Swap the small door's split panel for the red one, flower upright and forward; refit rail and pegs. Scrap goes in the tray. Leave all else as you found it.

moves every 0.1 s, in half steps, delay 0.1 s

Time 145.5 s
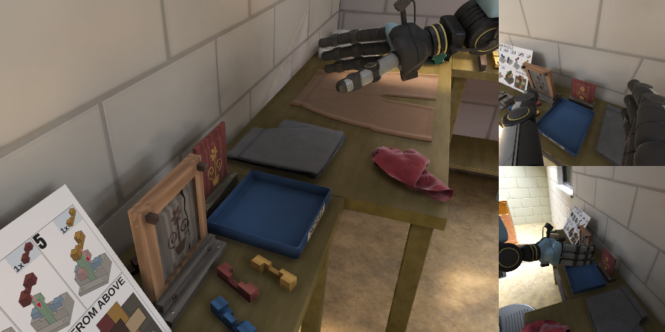C531 R539573458404528499499499600152t500408676i530590678m500590678r470590678e621451407

hold
Ri500503499r500503499
Ri500513494r500513494
Ri500520490r500520490
Ri500528482r500528482
Ri500522485r500522485
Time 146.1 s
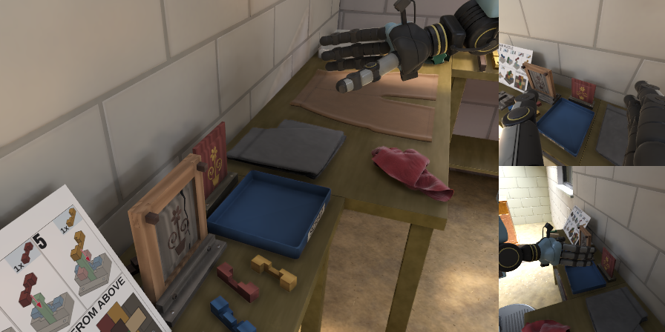C531 R539573458404528499499499600152t500408676i530609669m500590678r470609669e621451407

Ri500515489r500515489
Ri500508494r500508494
hold
hold
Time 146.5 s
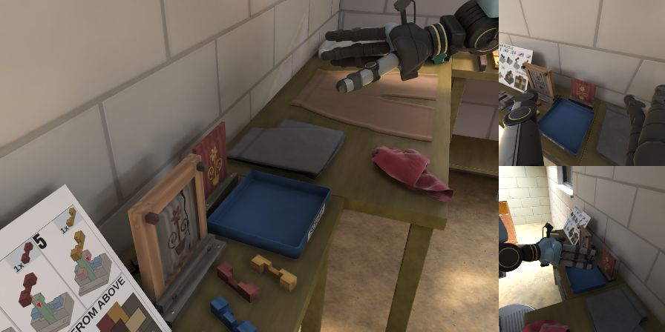C531 R539573458404528499499499600152t500407676i530624657m500590678r470624657e621451407

R496502500497498497500t500504500m500497500
R487502499493496491500t500507500m500493500
R477504497489494485500t500510500m500490500
R469508492485490479500t500511500m500489500
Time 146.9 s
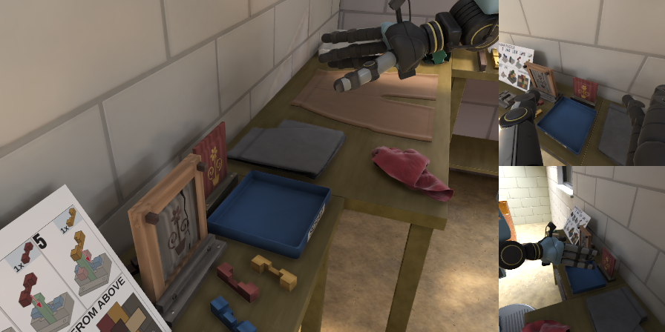C531 R537574458406534495496504600146t500414676i530624658m500583679r470624658e620451406

R462510487483490472500t500510499m500489499
R462510482483492467500t500508499m500489499
R461512473484494465500t500507499m500490499
R462514472486498466500t500506500m500490500
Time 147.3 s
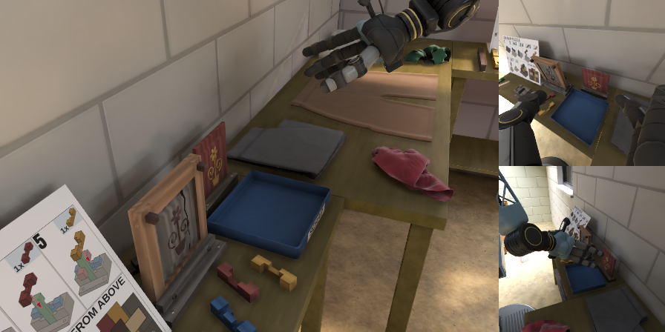C531 R529577453417553483492519598122t500425676i530624658m500569678r470624658e617450401

R461514469490500466500t500507500m500489500
R461516463494500467500t500507500m500488500
R460516460496504466500t500508500m500488500
R457516461500506468500t500509500m500488500
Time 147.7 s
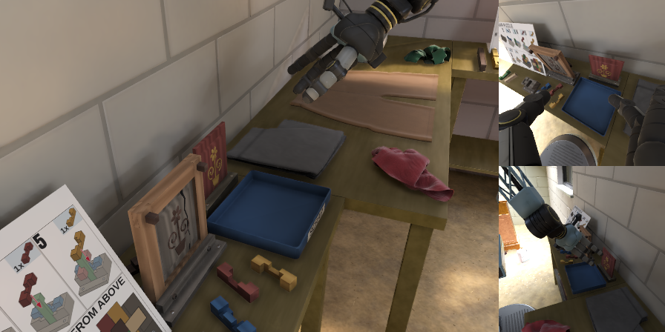C531 R521581446432571480499527596101t500432676i530624658m500556678r470624658e613448394

R455516456503508471500t500509500m500488500
R454516453507508473500t500509500m500488500
R449514449511510478500t500509500m500488500
R446510448513510484500t500509500m500488500
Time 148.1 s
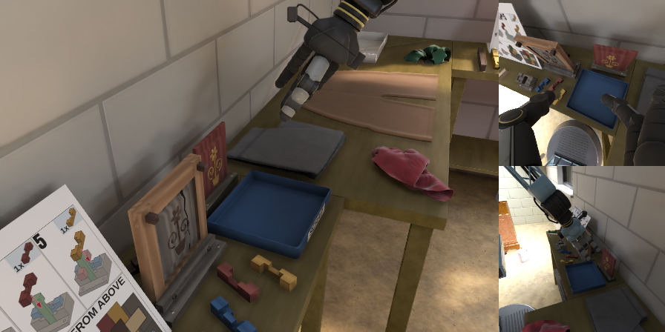C531 R512585438445583486509523597081t500440676i530624658m500544678r470624658e611448390

R443508443513510488500t500510500m500488500
R443506443516510493500t500509500m500488500
R445504439513510499500t500510500m500488500
R446502435512508503500t500511500m500490500
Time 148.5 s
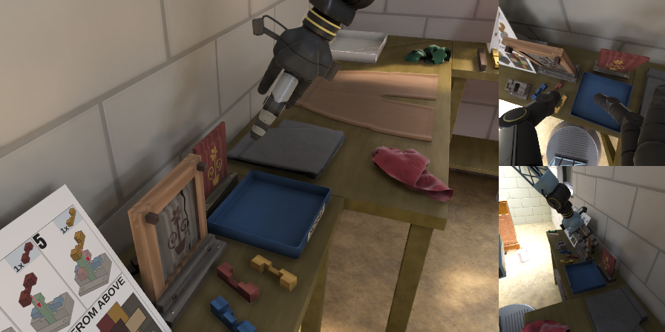C531 R498587424451587500518510598054t500451676i530624658m500529678r470624658e607447384

R453500440509506506500t500512500m500496500
R461500447506504507500t500512500m500497500
R469500455506504507500t500512500
R473500459504502506500t500512499
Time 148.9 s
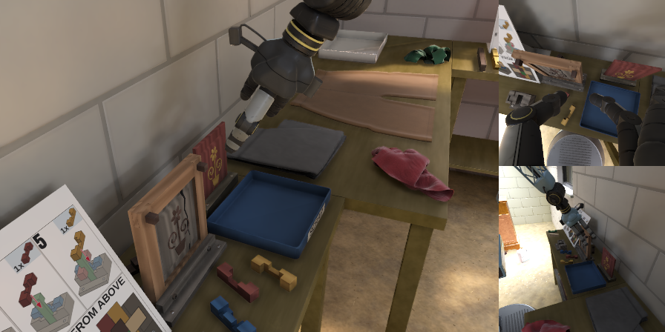C531 R490587414448585507521506598038t500462676i530624658m500524678r470624658e605447382

R479500466502502505500t500502499m500498499
R484500474502502505500t500508498i500499501m500487496r500499501
R484500474502502505500t500502500i500501499m500500501r500501499
R484500474t500504500m500502501
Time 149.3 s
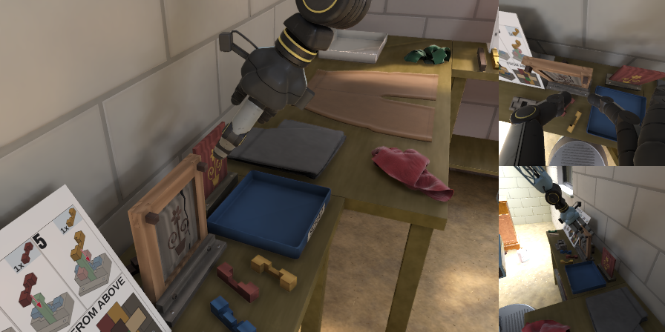C531 R485587406445583510523504597022t500471675i530623658m500516676r470623658e602448379

R484500474502500505500t500503501
R486500475502502505500t500503501
R489500478t500506498i500499500m500489496r500499500
R488500476501502503500t500501500i500502498m500501500r500502498
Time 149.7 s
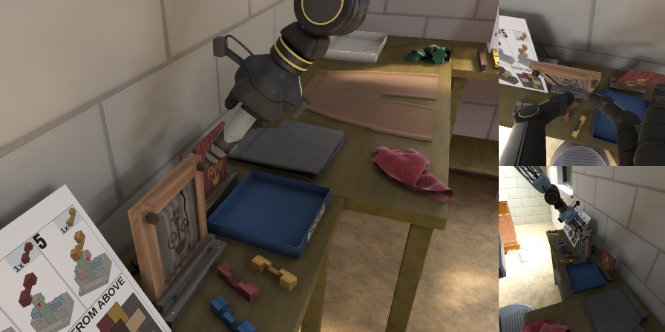C531 R482587401443581511524504597023t500474676i530623659m500520677r470623659e600448376

R489502478500502504500t500501500i500503497r500503497
R491502479500500504500
R492500482500500504500
R491500479
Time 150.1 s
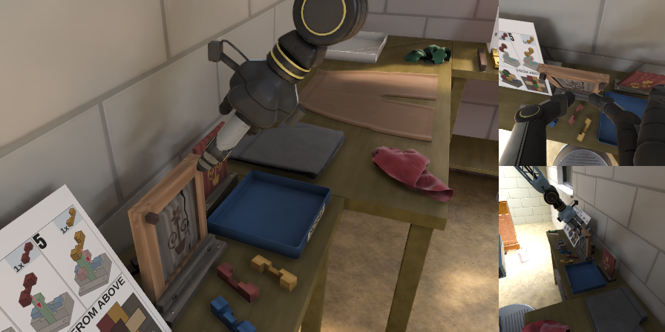C531 R480587396440579512524504597024t500475676i530622660m500522678r470622660e599448373

R491500479501502503500i500504496r500504496
R490502477502502505500
R489502474502502505500
R491502475500502504500
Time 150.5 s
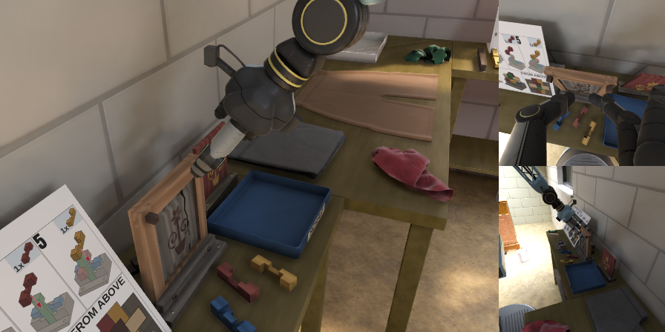C531 R478587392438578513525504597024t500475676i530622660m500522678r470622660e598448370

R491502475500502504500
R492502477502502505500
R490502470502502505500
R486504460503504510500
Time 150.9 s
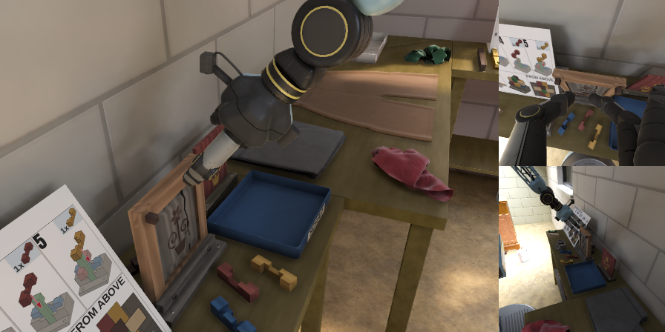C531 R476588387436576514526504596024t500475676i530622660m500522678r470622660e596449365

R484506448502506512500e482506469
R485506446506510513500e479508466
R488506454510514513500e479510461
R493502469511514511500e483510463
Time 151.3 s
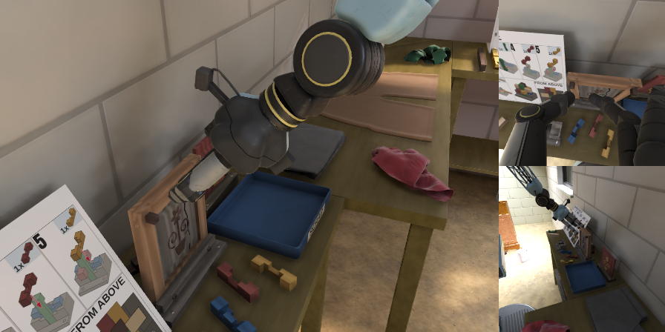C531 R472589375431568522533503594024t500475676i530622660m500522678r470622660e591450356

R498498484510512508500e490506470
R500496496e496504483
R500498500501502503500
hold
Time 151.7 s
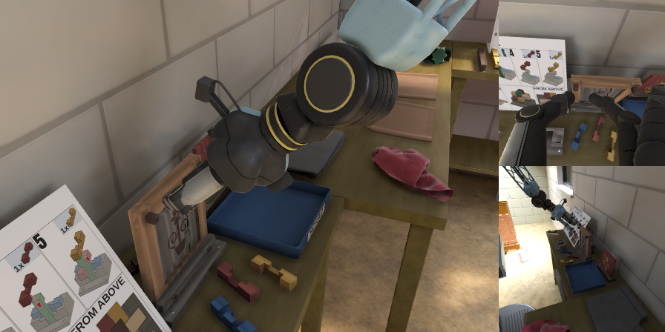C531 R472588373429564529538500592024t500475676i530622660m500522678r470622660e590451352

hold
R492508499
R484518498
R476528495
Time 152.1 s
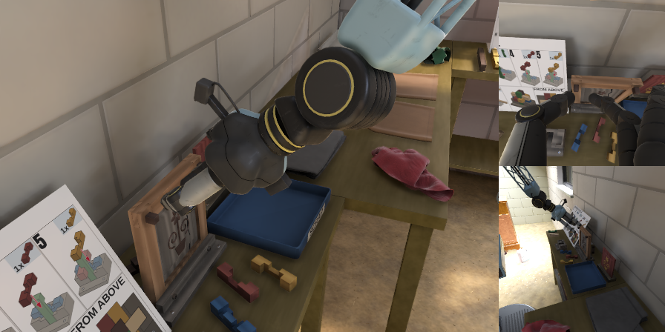C531 R471590373429564529538500592024t500475676i530622660m500522678r470622660e589452352

R474530494
R477526497
R484518498
R492508499
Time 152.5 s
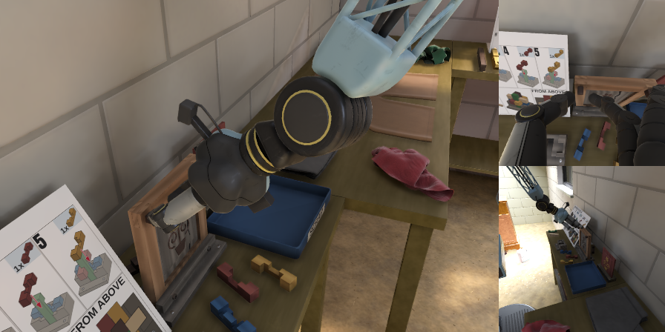C531 R465596372429564529538500592024t500475676i530622660m500522678r470622660e579456348

hold
hold
hold
R495506502
R490512504
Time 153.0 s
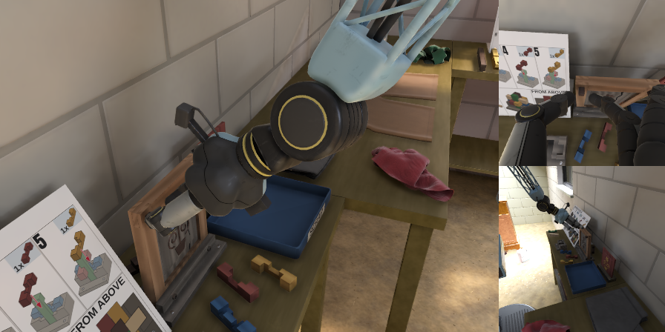C531 R465596372429564529538500592024t500475676i530622660m500522678r470622660e578456348

R485514505
R487512506t500501500i500503497m500499500r500503497
R489514506t500504500m500496500
R490512504
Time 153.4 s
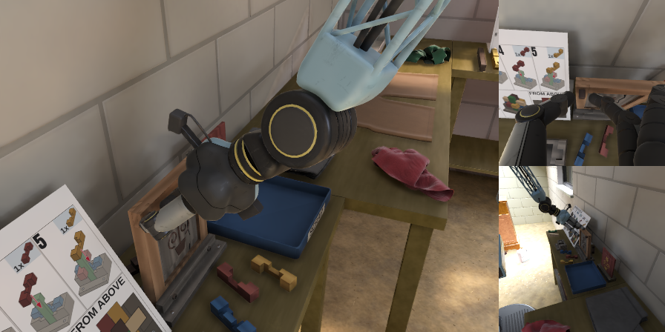C531 R462599373429564529538500592023t500476676i530621660m500522678r470621660e573458347

R493506501t500504500m500496500
Rt500504500m500496500
Rt500504500m500496500
Rt500504500m500496500
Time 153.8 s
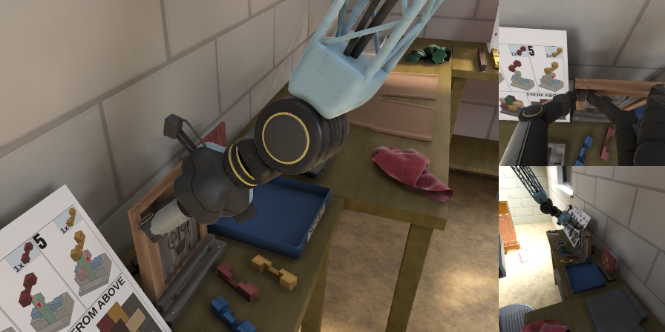C531 R461601374429564529538500592014t500480676i530621660m500517678r470621660e572459347

Rt500504500m500496500
Rt500503499m500495498
Rt500511495i500501499m500482492r500500499
Rt500519491i500497503m500470484r500497503
Rt500522489i500493505m500467481r500494505
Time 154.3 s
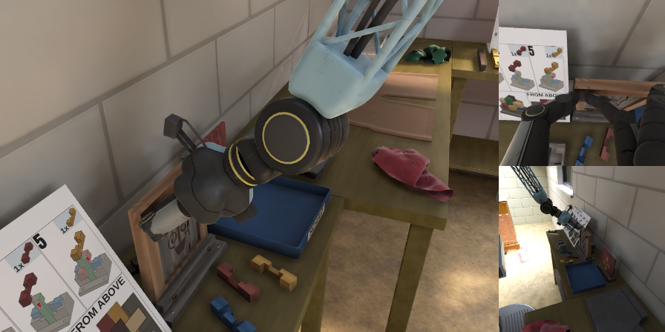C531 R461601374429564529538500592008t500483675i530620661m500514677r470619662e572459347

Ri500492506m500467482r500493505
Ri500492506r500493505
R507500499i500492505r500494504
R513500494i500493505r500494504
R518500492i500496503r500494504
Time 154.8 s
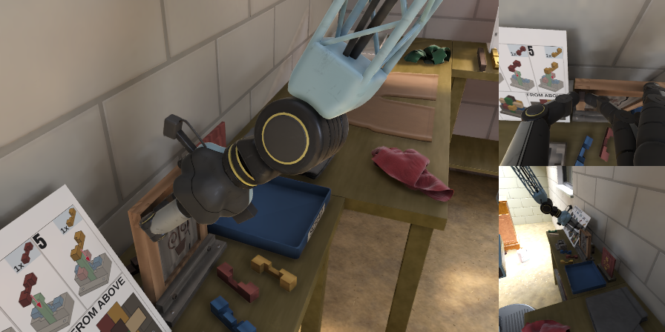C531 R461601374429564529538500592007t500484675i530610669m500514677r470611668e572459347

R521498491i500496503r500494504
R521498491i500500499
R521500491
R521500491
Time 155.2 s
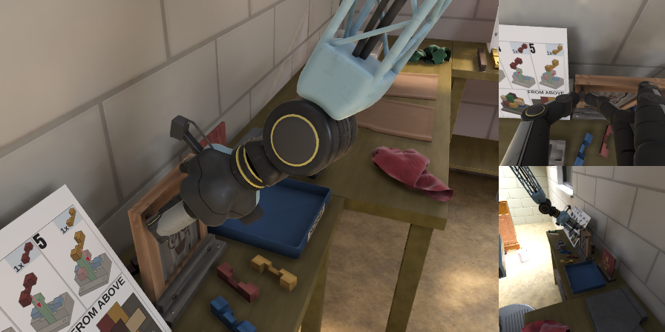C531 R464601373429564529538500592007t500484675i530604673m500514677r470604673e574458347

R518498492r500501499
R515498495
hold
Rr500498501
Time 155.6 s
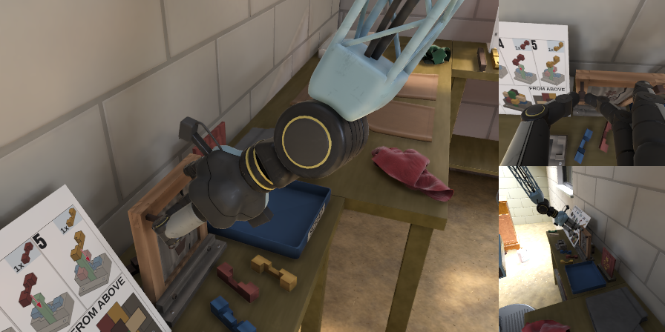C531 R466601372429564529538500592007t500484675i530601674m500514677r470604673e575457348

R505500498
Rt500516493i500505497m500475488
Rt500506498i500502499m500491497r500501500
Rt500499500i500501500m500500501r500502499
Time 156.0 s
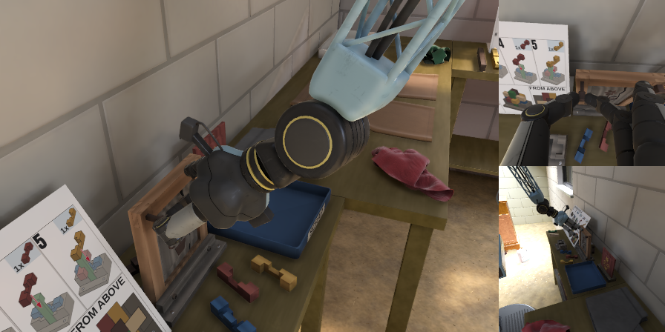C531 R466601372429564529538500592008t500484675i530602674m500514677r470603673e575457347

Rm500501500
Rt500499499
Ri500499501m500500499
Rt500497500i500503498m500503499r500504497
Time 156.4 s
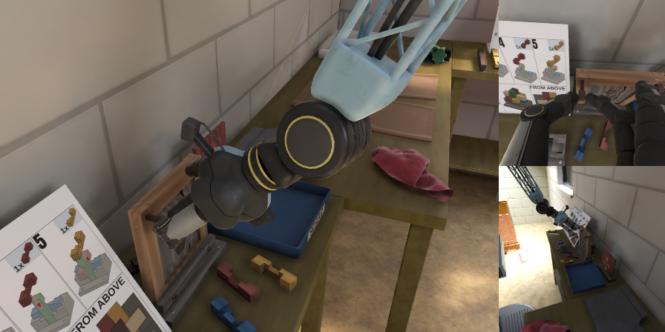C531 R466601371429564529538500592012t500482675i530602674m500516678r470604672e575457347

Rt500494500i500510494m500506499r500509494
Rt500493501i500513491m500506500r500512491
Rt500496501i500518487r500514490
R502498501r500512491
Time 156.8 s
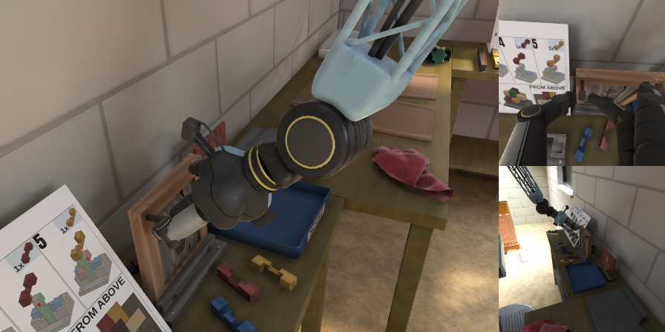C531 R467601371429564529538500592023t500476675i530611668m500522677r470615665e575457347

R507484499i500508494r500508493
R512468498i500505496r500504496
R519462507i500505496r500503497
R523466524i500505495r500503497
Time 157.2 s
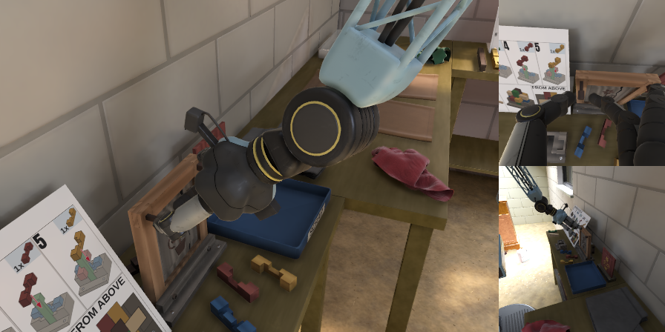C531 R469595372429564529538500592024t500476676i530619662m500522678r470620661e582454349

R524482557501500498500i500505495r500503497
R524500585499500497500i500505496r500503497
R523510593499500497500i500505496r500503497e500496537
R522510591499500497500r500503497e497498533
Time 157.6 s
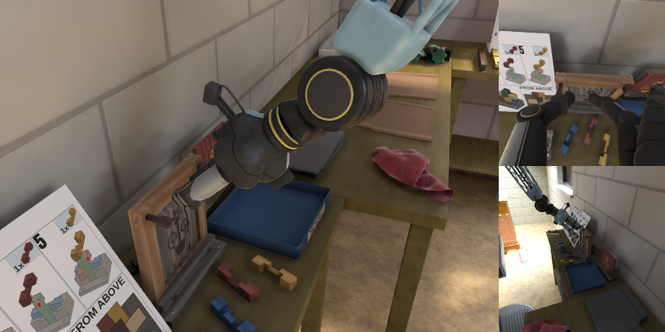C531 R474594385430565529538500592024t500476676i530622660m500522678r470619662e585452356

R522508584
R522508584499502497500i500501499r500503497
R519508570r500503497
R514504551
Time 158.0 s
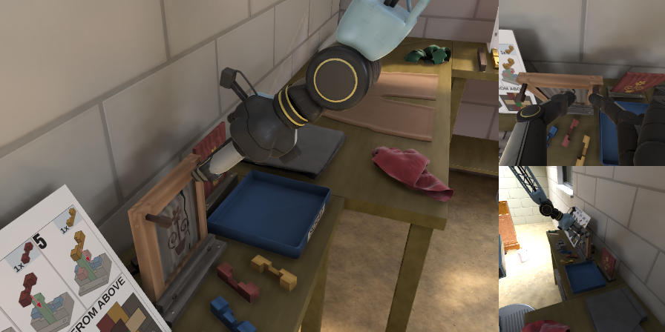C531 R479596405431567529539500592024t500476676i530623658m500523678r470616664e585452366

R507502531r500505496
Rr500506495
hold
R501500498r500505496
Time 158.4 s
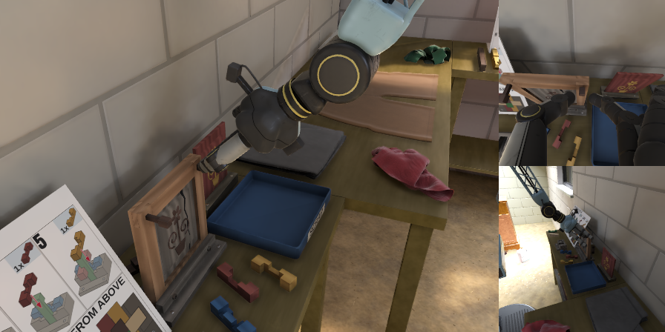C531 R480596409431567529539500592024t500476676i530623658m500523678r470619662e585452368

Rr500505496
R497504501
R492510503r500503497
R489514506
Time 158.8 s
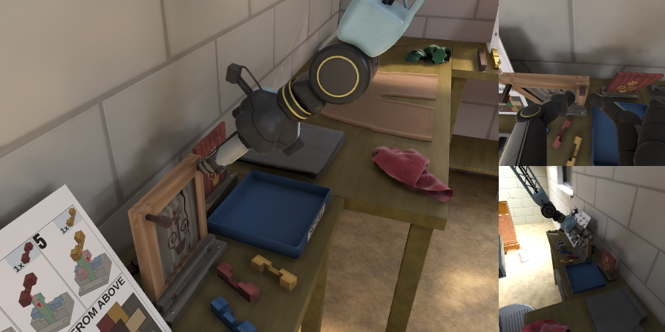C531 R479597409431567529539500592024t500476676i530623658m500523678r470622659e584452368

R486514507r500503497
R486514507498498499500t500504500m500498501r500503497
R487514506t500505500m500496501
R493510506500500500500t500505500
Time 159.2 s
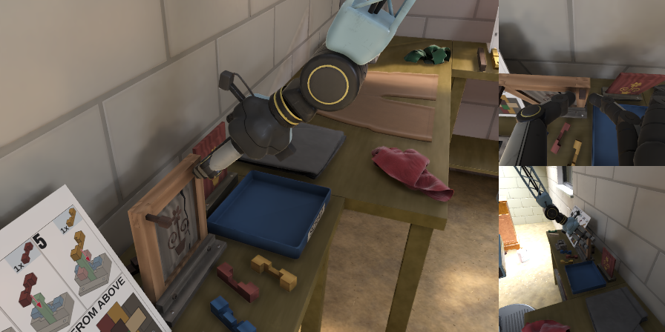C531 R476600411431567528538501592020t500478676i530623658m500521678r470621660e578454370

R497504501t500505500m500494500
Rt500505500m500494499
Rt500505500m500494500
Rt500505500m500499500
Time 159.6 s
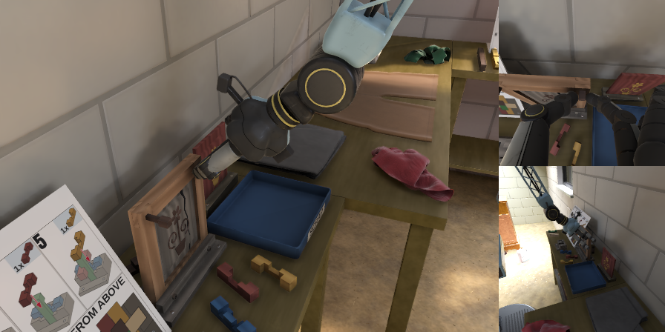C531 R476601410431567528538500593012t500482676i530623658m500516678r470621660e577454369

Rt500504498i500501499m500493497
Rt500513494i500498502m500479490r500500499
Rt500520490i500494505m500467483r500497503
Rt500522489i500491507m500465481r500493505
Rt500522489i500491507r500493505
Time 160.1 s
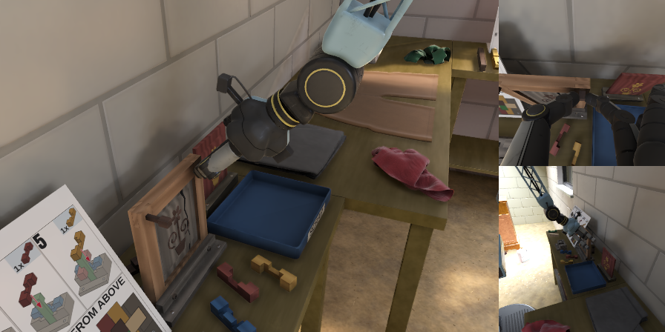C531 R476601411431567528538500593007t500484675i530617664m500514678r470617664e577454370

Ri500493505r500493505
R503500499i500497502r500492505
R508498497t500520491i500499501m500469484r500492505
R515498495t500519492m500470485r500493504
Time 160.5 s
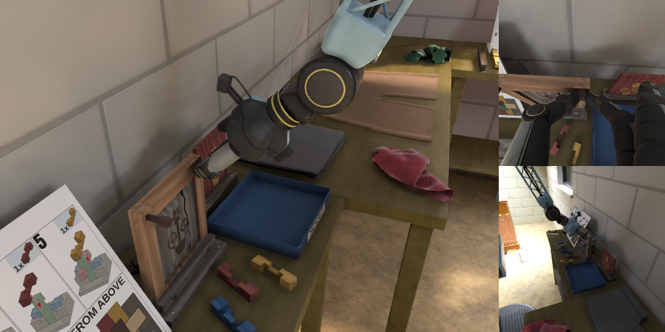C531 R476601411431567528538500592007t500484675i530606671m500514678r470607670e577454369

R520500493t500520491i500501499m500469484r500493504
R521500491t500522489m500466481r500494503
R522500489r500495503
R523500490i500497501r500496502
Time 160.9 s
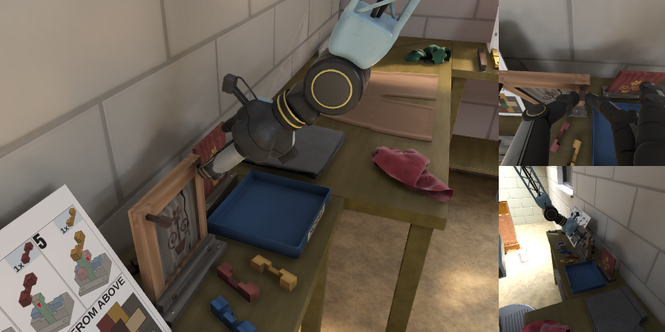C531 R479601409431567528538500592007t500484675i530607671m500514678r470600674e579454369

R523500492i500496502r500497501
R517500494i500495503
Ri500494503r500498500
Rr500498501
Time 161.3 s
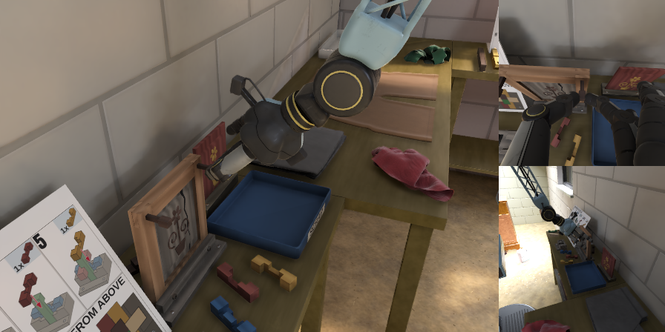C531 R481601409431567528538500592007t500484675i530603673m500514678r470597675e580453369

hold
Ri500497501
Rt500511495i500499500m500482492
Rt500501500i500501500m500499500r500501499
Rt500499500m500501500
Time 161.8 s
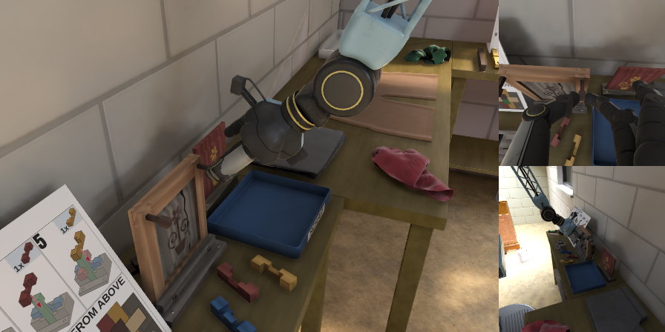C531 R481601409431567528538500592008t500484675i530597675m500515678r470595676e581453369

R505498498
Rt500499499m500500499
R503500499m500500499
Rt500495499i500502499m500504499r500502499
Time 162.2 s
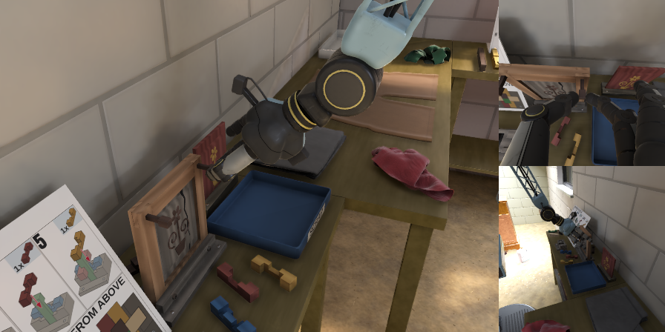C531 R482601408431567528538500592012t500482675i530599675m500517678r470596675e581453369

Rt500493500i500513492m500507499r500514493
Ri500515491m500506500r500520488
Rt500496501i500515490m500503501r500519488
R503490499i500512491r500515489
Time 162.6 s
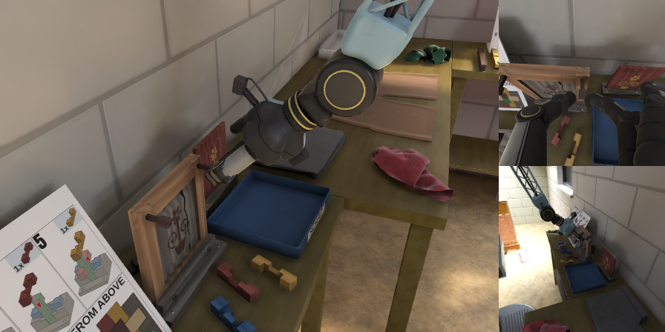C531 R482601408431567528538500592023t500476675i530611668m500523678r470610668e581453369

R510474496i500509493r500510492
R510458491i500509493r500507494
R502448486
R490452483r500503498
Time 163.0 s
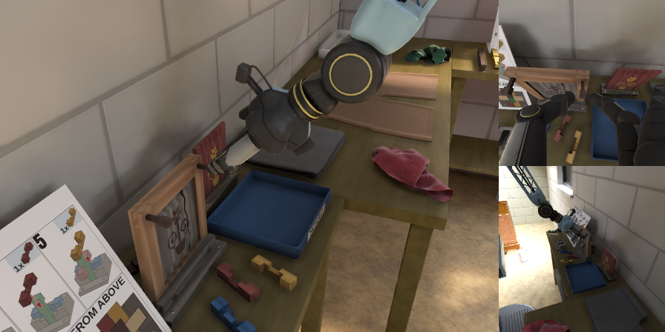C531 R483594407431567528538500592024t500475676i530623659m500523679r470623658e588451368

R480464481i500502498
R480478485
Ri500503497
R498498499
